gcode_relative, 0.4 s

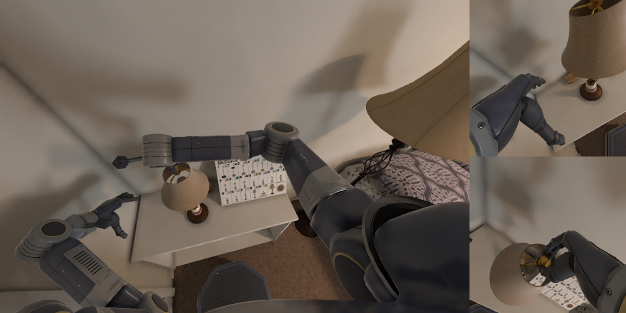R 485 120 468, 0 1 -100, 100 7 0, 19, tips 15 27 124, 23 61 125, 6 60 125, -10 42 56, -22 42 51. L 393 316 343, -2 -21 -98, -100 9 0, 96, tips 15 22 117, 21 -115 120, 4 -117 119, -12 -117 115, -28 -113 96. Base. Camera 108 -17 937, 62 -15 -77, -23 -97 0

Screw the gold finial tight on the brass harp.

T1 G91 G1 X-0.6 Y-0.1 Z0.0 A0.1 B-0.3 C-20.7 S4.3
T2 G91 G1 X0.0 Y0.8 Z-0.2
